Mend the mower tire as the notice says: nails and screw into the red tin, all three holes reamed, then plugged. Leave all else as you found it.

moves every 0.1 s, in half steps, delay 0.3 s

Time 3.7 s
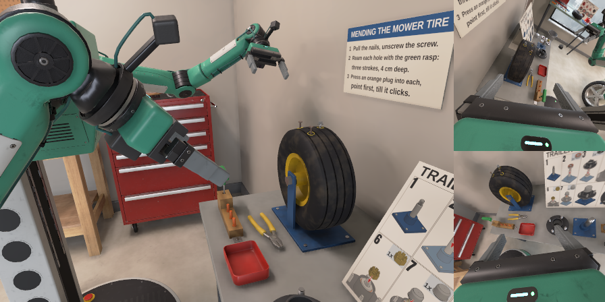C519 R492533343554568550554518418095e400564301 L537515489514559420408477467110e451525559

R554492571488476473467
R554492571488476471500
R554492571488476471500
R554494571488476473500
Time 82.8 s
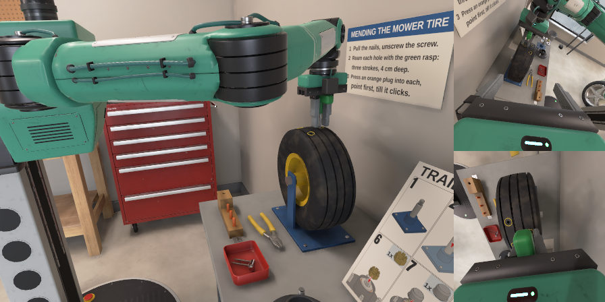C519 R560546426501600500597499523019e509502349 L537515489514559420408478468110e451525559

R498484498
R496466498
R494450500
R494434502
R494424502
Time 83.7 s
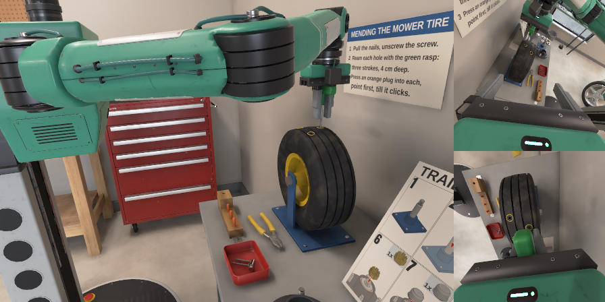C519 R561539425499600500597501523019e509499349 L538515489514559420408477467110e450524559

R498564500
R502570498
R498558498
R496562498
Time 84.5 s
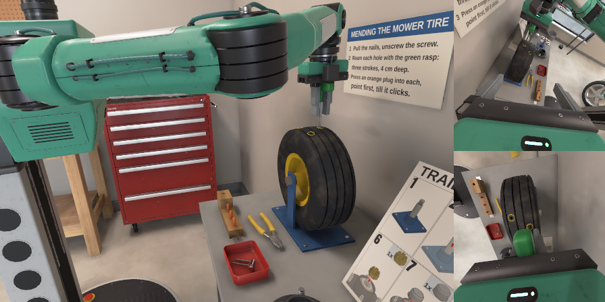C519 R560540425502600501597498523019e509500349 L536514489514559420408478468110e450524559

hold
hold
hold
R496508498
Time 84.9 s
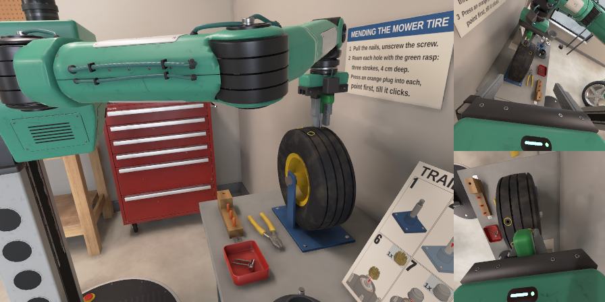C519 R561546426501600501597499523019e509503349 L537515489514559420408477468110e450524559

R496494498
R496478498
R496460500e502476506 Le502500496
R494446500
R494434500
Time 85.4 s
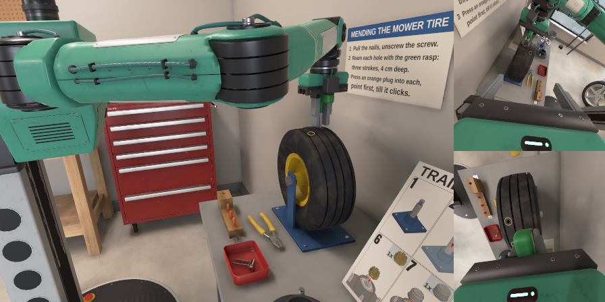C519 R561546425500600500597500523019e509502349 L537515489514559420408477467110e450525559

R494440500
R496450502
R496456502
R496472502
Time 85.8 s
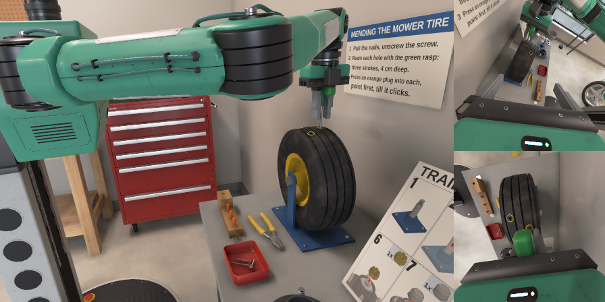C519 R561540425500600500597500523019e508498349 L538515489514559420408477467110e450525559

R496506500
R498538500
R500546498
R498560498
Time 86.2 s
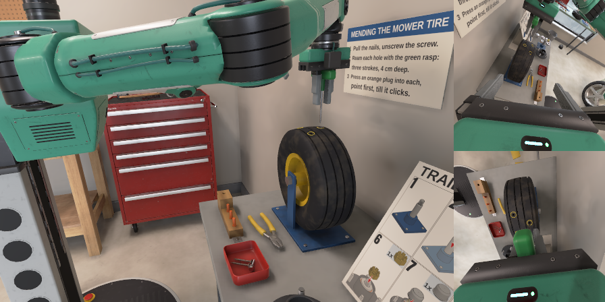C519 R560531425501600501597499523019e509495349 L537515489514559420408477467110e450524559

R496566498
R496566500
R498556500
R498550500
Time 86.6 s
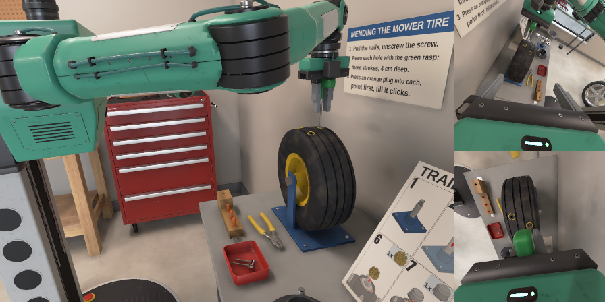C519 R560538425501600501597499523019e509498349 L537515489514559420408477468110e450524559

R496538498
hold
R496522498
hold
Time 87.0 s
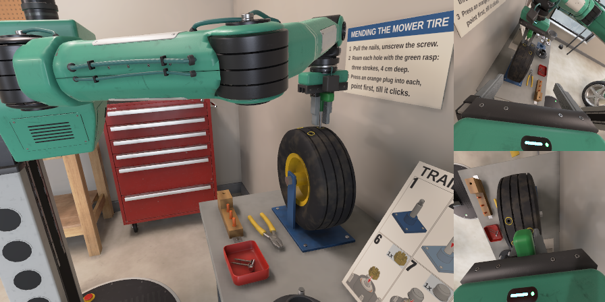C519 R560545426501600500597499523019e509501349 L537515489514559420408477467110e450525559

R496518498
R496502498
R496484498
R498470500
R496452500
R494436502
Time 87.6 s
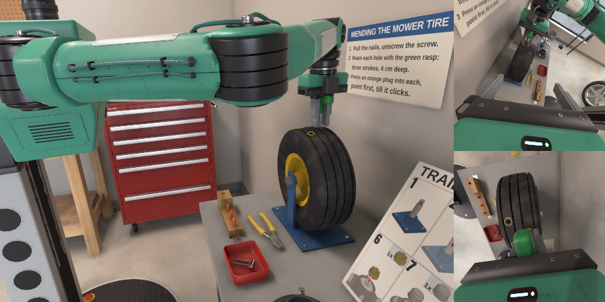C519 R560546425501600500597499523019e508502348 L537515489514559420408477467110e450525559

R492430500
R488426503
R480432507
R461454516
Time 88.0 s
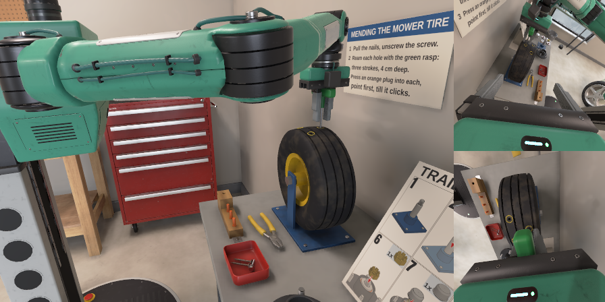C519 R561541425499600500597500523019e509499349 L538515489514559420408477467110e450525559

R449510519
R449524521
R459514515
R473500510
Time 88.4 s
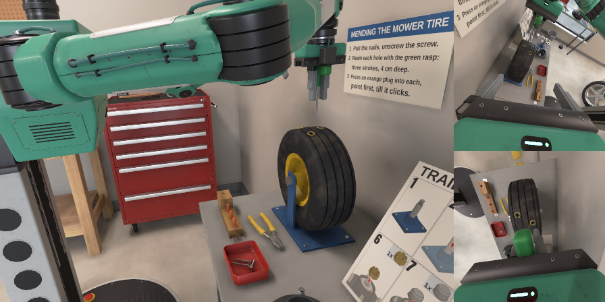C519 R557529427501600501597499523019e508494349 L537514489514559420408478467110e450524559

R486498503
hold
hold
hold
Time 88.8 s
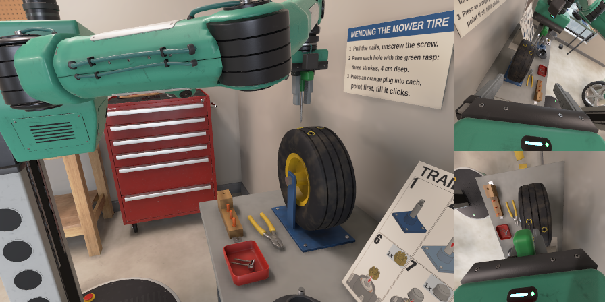C519 R549532430500600500597500523019e508496348 L537515489514559420408477468110e450525559

hold
R498506502
R498514502
R498520500
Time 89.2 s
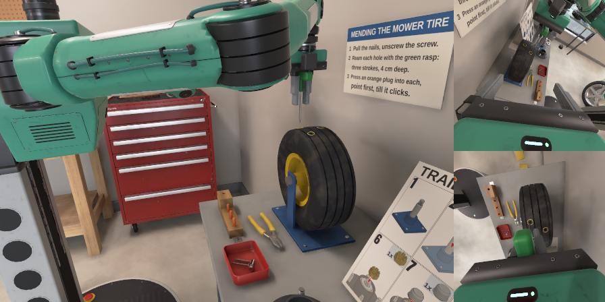C519 R548532430500600500597500523019e508496348 L537515489514559420408477467110e450525559

R498524500
R498528500
R496534500
R498550498
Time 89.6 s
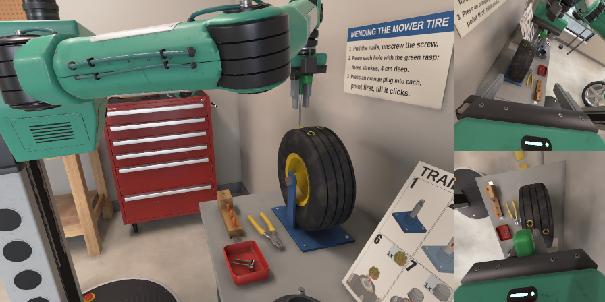C519 R549535430500600500597500523019e508497348 L537515489514559420408477467110e450525559

R500562498
R500574498
R498584500
R498582498
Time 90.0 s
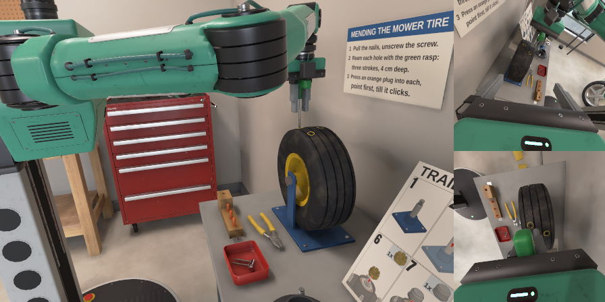C519 R548537431502600501597498523019e508499348 L536514489514559420408478467110e450524559

R498572498
R496556498
hold
hold
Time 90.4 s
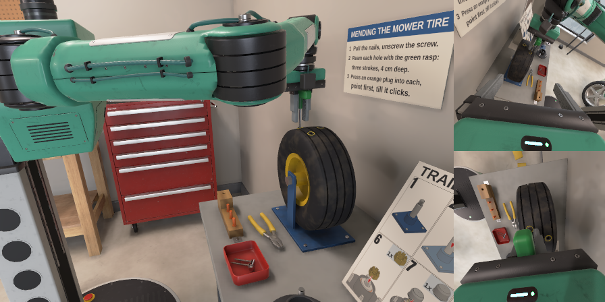C519 R549544431502600501597498523019e508502348 L537515489514559420408477467110e451525559

hold
R496520496
R498504496
R498486496
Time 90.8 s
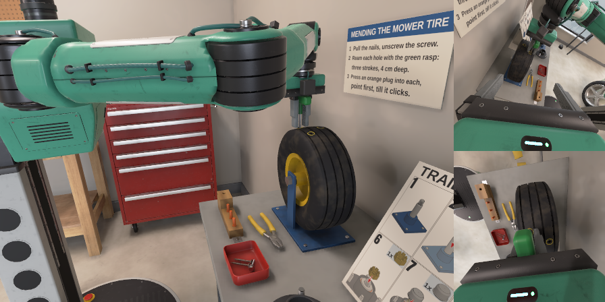C519 R549547431502600501597498523019e508503347 L537515489514559420408478467110e451525559

R498468496e502478504 Le502498498
R496450498
R494436498
R494424500
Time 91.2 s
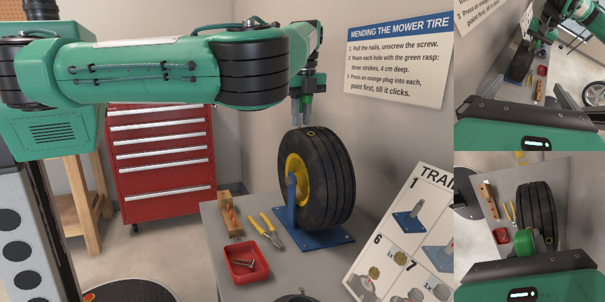C519 R549546430500600500597500524019e508503347 L538515489514559420408477467110e450525559

R494430502
R494432502
R496458502
R496496502
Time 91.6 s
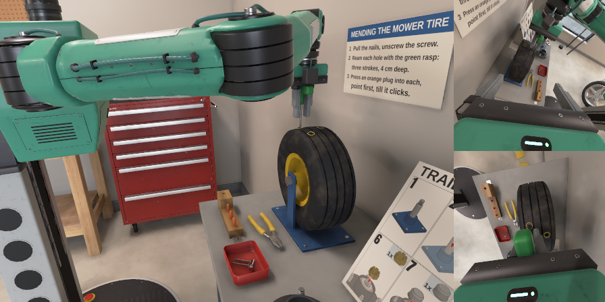C519 R549539430500600500597500523019e508499347 L538515489514559420408477467110e450524559

R498564500
R502570500
R500558498
R496560498
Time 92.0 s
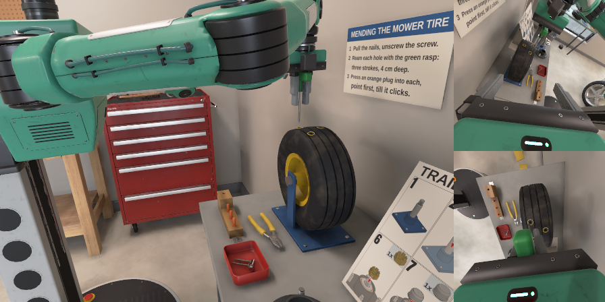C519 R548534430501600501597499523019e508496348 L537514489514559420408478467110e450524559

R496568498
R498562498
R498550498
R496534498
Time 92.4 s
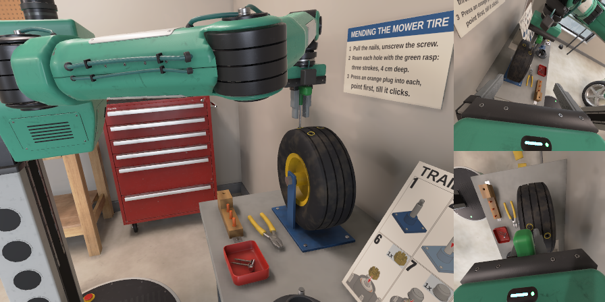C519 R549542430501600501597499523019e508500347 L537515489514559420408478467110e450524559

hold
hold
hold
R496508498
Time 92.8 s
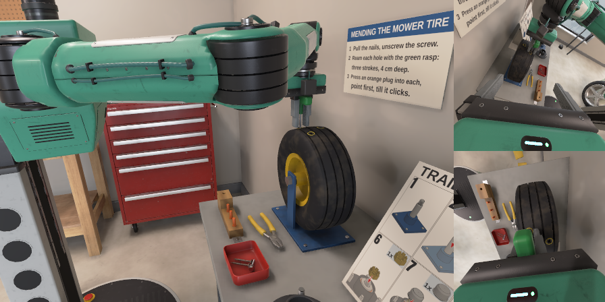C519 R549547430501600501597499523019e508503347 L537515489514559420408477467110e450525559

R496494498
R496478498
R496460498
R496446500
R494434500
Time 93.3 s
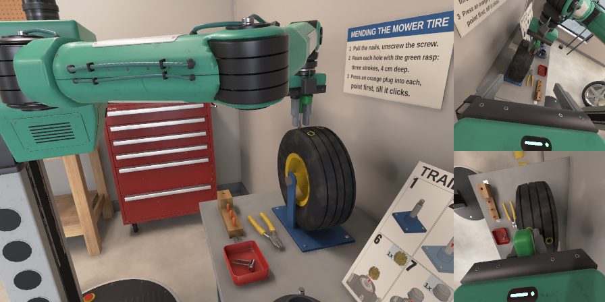C519 R549546430500600500597500523019e508502347 L537515489514559420408477467110e450525559

R494440500
R494440500
R496456502
R496478502
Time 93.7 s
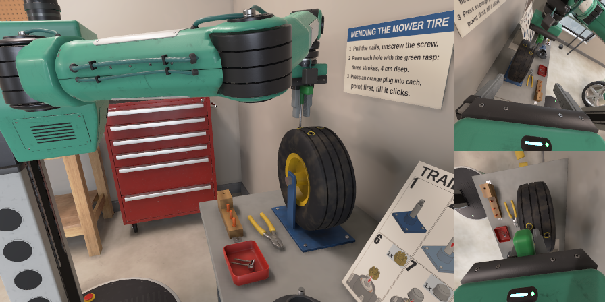C519 R549539430500600500597500523019e508500347 L537515489514559420408477467110e450524559

R496536500
R500552500
R500552500
R498550498
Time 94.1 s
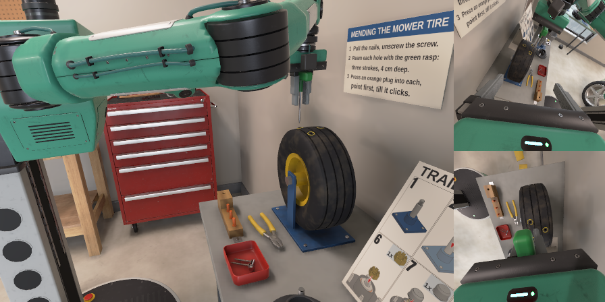C519 R548533430501600501597499523019e508496348 L537514489514559420408478467110e450524559

R496560498
R498562500
R498556500
R496546500
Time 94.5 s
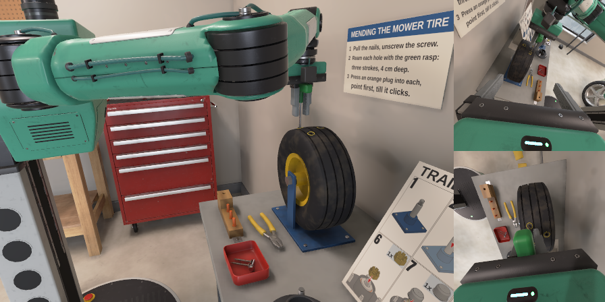C519 R549540430501600501597499523019e508500347 L537515489514559420408478468110e450524559

R496536498
hold
hold
R496504498
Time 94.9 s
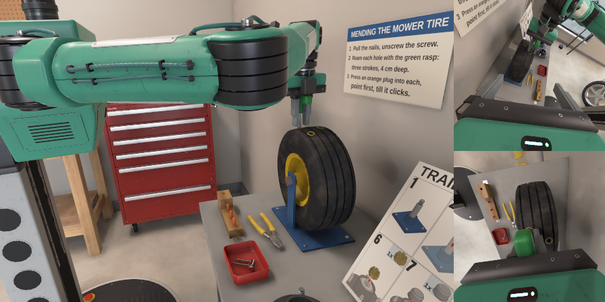C519 R549547430501600500597499523019e508503347 L537515489514559420408477468110e450525559

R496484498
R496466498
R496450500
R494432500
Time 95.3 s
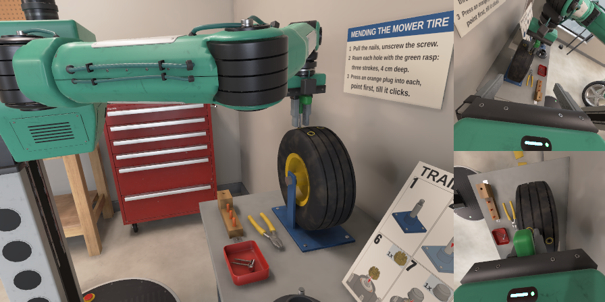C519 R549546430501600500597499523019e508503347 L537515489514559420408477467110e450525559

R494428498e502462508
R497424492e500466504
R501434478e496478494
R507462458e491492477
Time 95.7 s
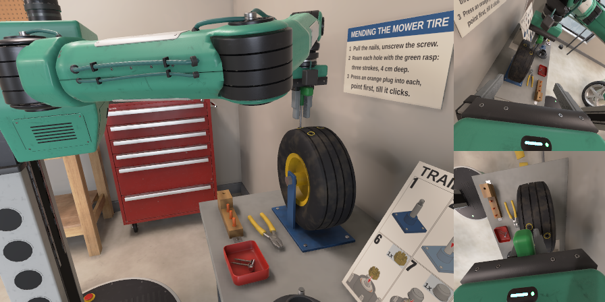C519 R549539430500600500597500523019e508500347 L538515489514559420408477467110e450524559

R512514441e488506465
R514522441
R511512451
R504498472
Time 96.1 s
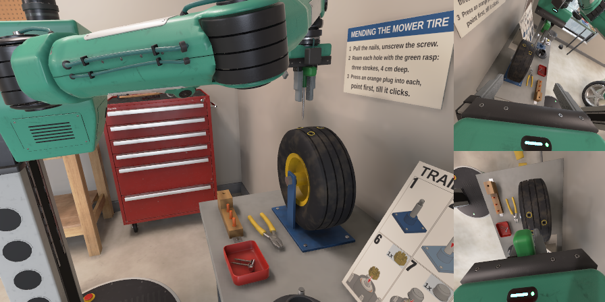C519 R550529424501600501597499523019e507495345 L537514489514559420408478467110e450524559

hold
R496498500
hold
hold
